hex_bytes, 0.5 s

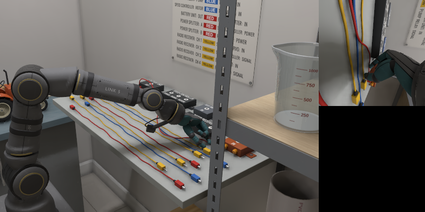R 137 500 901, 55 71 -45, 64 0 77, 9, tips 13 23 104, 13 55 105, 5 36 62. Base. Camera 511, 0 39 92, 100 0 0

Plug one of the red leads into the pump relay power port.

61880183789C7FE89CE11800800800800800800800800800800800800
